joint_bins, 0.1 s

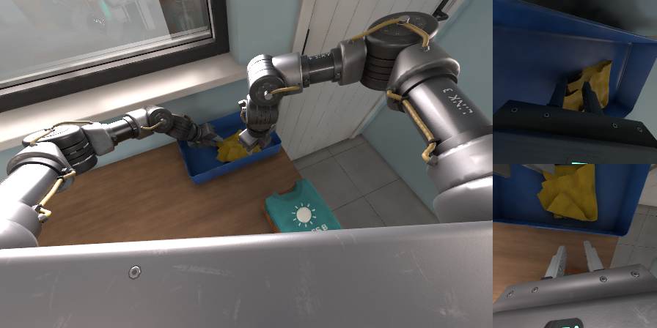R joints 87 9 -106 100 -72 -13 140, 489 -50 156, 13 5 -99, 65 -76 5, 34. L joints 58 25 -86 71 -38 -7 134, 604 93 33, 25 -52 -82, 13 -82 56, 29. Torso joints 808. Base. Camera 115 -3 725, 48 -3 -88, -6 -100 0

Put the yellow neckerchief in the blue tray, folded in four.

128 128 128 128 128 128 128 79 128 127 128 126 128 128 128 68 128 128 128 128
